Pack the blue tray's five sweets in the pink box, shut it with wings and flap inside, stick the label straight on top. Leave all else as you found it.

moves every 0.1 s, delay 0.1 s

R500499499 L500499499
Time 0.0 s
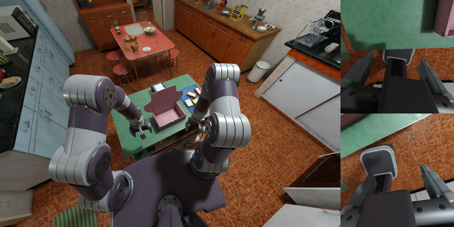C556 R539686343500600500596500527094e537560325 L452673329500600501596500526094e449552301

B501497502
B503488506
B506475513
B509463519
B512454524
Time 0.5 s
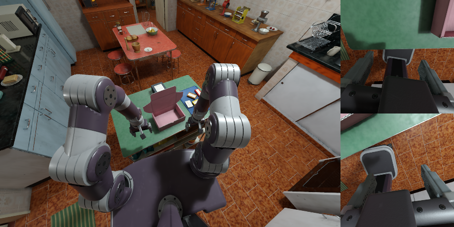C556 R540685344501600500596499527094e538560325 L453673330501600501596499526094e450552302

B514446528
B516441531
B517439533
L499500499 B517439533
B516441531
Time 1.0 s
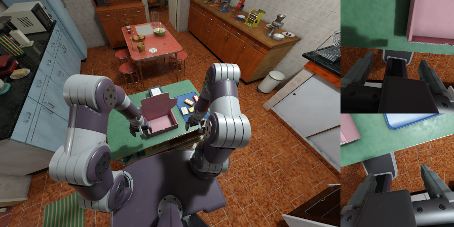C556 R539686343500600500596500527094e535560323 L452673329500600501596500526094e446552301

B514446528
B512454524
B510463520
B507474514
B503486507
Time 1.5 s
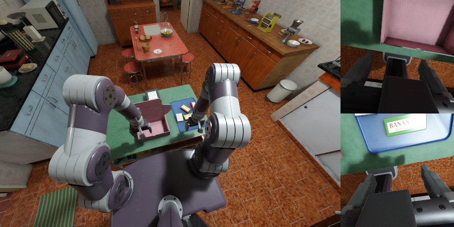C556 R538686343500600500596500527094e534560323 L451673328500600501597500526094e446552300

hold
hold
hold
hold
hold
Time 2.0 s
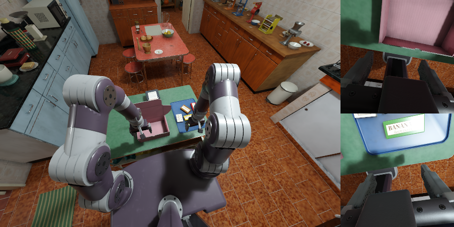C556 R539685343500600500596500527094e537560326 L452673329500600501596499526094e449552302

hold
hold
hold
R498499509500497500479 L485499501500498500500
R496500521500494500500 L470499504500496500500
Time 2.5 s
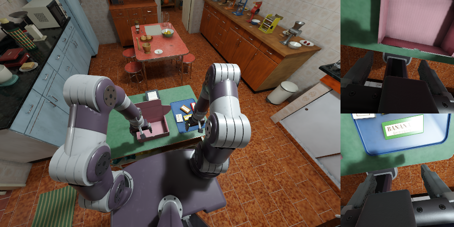C556 R539686343500600500596500527094e537560325 L451673329500600501596500527094e449552302

R494500536500490500500 L454500508500493500500
R492500547501486500500 L442501510500491500500
R492500552501485500500 L437502510504491501500
R492500550501486500500 L440504509508492504500
R495499537501489500500 L455506505511494506500
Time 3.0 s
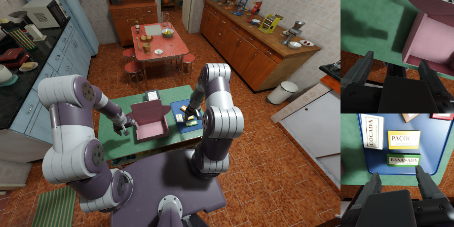C556 R536686366500600499588500548073e535565333 L424674334500600504592498540094e433553302

R497499523501493500500 L471506502513497507500
R498499517501495500500 L480505501514498507500
R498499516501495501500 L482505502514498507500
R498499516501495501500 L481505501514498507500
R498499518500495500500 L480506501515499507500
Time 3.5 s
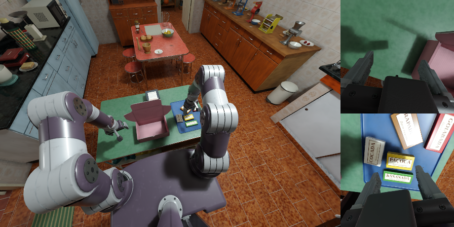C556 R534687379500600500581500559073e534570339 L409678336488595527589499545094e427559293

R496500530500492500500 L477507505519505507500
R494501542501488500500 L473507509524512509500e487524484
R494500537501490500500 L482499513522524506500
R496500525501493500500 L496491516515535501500
R498499513501496500500 L509489515511541496500
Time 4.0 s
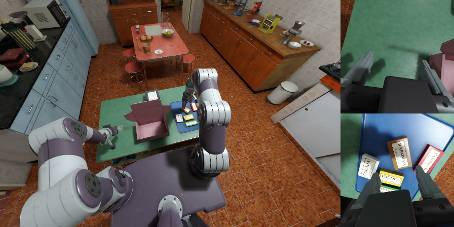C556 R532687396500600499571500571073e532579346 L398680341491578562598496519094e423572281

L511488513510544496500
L511487512511546496500
Re500501500 L510488511511546496500e462516522
L509489510510546496500
L507489509510545496500
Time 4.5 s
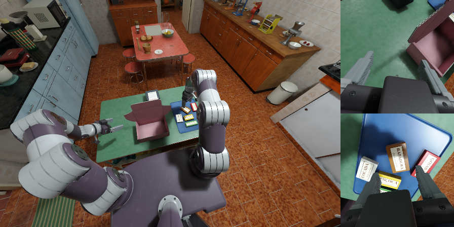C556 R532688398500600500569500573073e533582347 L404674349549565558579494439094e402576290

L506491505508537497500
L504493502505526498500
L503496501503515499500
L502498500
hold
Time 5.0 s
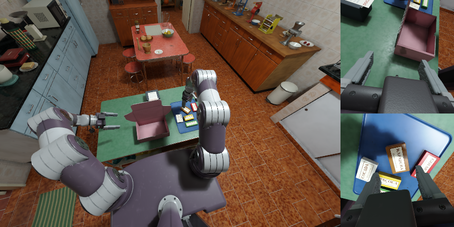C556 R532688398500600500569500572073e533582347 L406671351576558531538500408094e395586300

hold
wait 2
L501499499
L501498499
L501498499
hold
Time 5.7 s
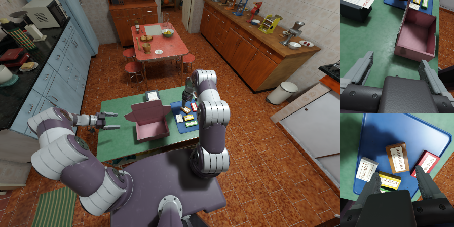C556 R532688398500600500569500572073e533582347 L406671351575558531539500408094e395586300

hold
R501510499
R501522500500499500500
R501533500500498500500
R501539501 L501499499
